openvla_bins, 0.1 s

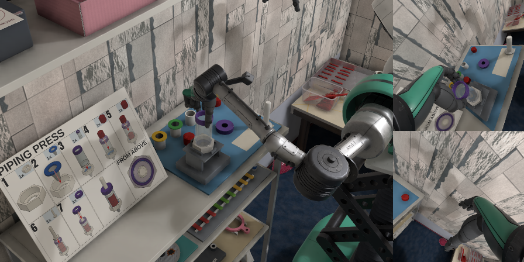R 278 -419 1590, 1 76 65, -81 -38 45, 96, tips 15 -12 123, 21 106 124, 4 106 125, -13 107 122, -28 104 102. L 23 -40 1348, 1 76 65, 26 63 -73, 44, tips 14 -17 124, 24 -75 125, 6 -76 125, -10 -42 56, -22 -41 51. Camera 1051, -1 -76 -66

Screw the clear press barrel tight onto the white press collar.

128 128 128 128 128 128 255 128 128 128 128 128 128 128 128 128 128 128 128 128 128 128 127 128 127 128 157 154 78 128 128 128 128 128 128 128 128 128 128 128 128 128 128 128
